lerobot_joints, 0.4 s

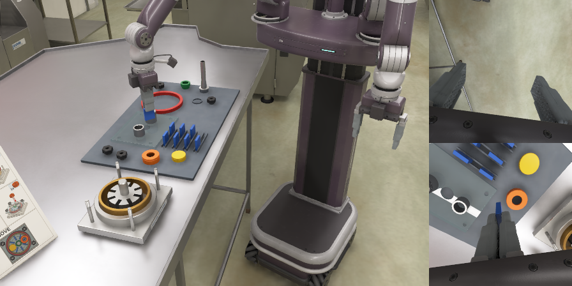R joints 15 57 11 63 0 49 11, 567 -327 990, 1 0 -100, 44 90 0, 7. L joints 21 26 27 108 0 19 -21, 376 311 993, 0 0 -100, 0 100 0, 94. Torso joints 828. Base. Camera 1377 523 1630, -66 -49 -56, -58 82 -3
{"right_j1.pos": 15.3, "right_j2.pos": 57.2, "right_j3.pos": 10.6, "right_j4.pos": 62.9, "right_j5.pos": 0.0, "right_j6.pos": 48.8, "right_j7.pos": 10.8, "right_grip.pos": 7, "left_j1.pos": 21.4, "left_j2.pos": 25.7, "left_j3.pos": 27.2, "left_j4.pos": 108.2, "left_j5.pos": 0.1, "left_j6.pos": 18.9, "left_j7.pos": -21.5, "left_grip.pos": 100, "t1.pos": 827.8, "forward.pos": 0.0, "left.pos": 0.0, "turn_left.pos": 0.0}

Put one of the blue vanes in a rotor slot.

{"right_j1.pos": 15.0, "right_j2.pos": 58.2, "right_j3.pos": 10.1, "right_j4.pos": 61.8, "right_j5.pos": -0.1, "right_j6.pos": 49.5, "right_j7.pos": 11.0, "right_grip.pos": 0, "left_j1.pos": 21.3, "left_j2.pos": 26.5, "left_j3.pos": 26.9, "left_j4.pos": 107.3, "left_j5.pos": 0.1, "left_j6.pos": 19.4, "left_j7.pos": -21.4, "left_grip.pos": 100, "t1.pos": 827.8, "forward.pos": 16.2, "left.pos": 6.6, "turn_left.pos": -0.1}
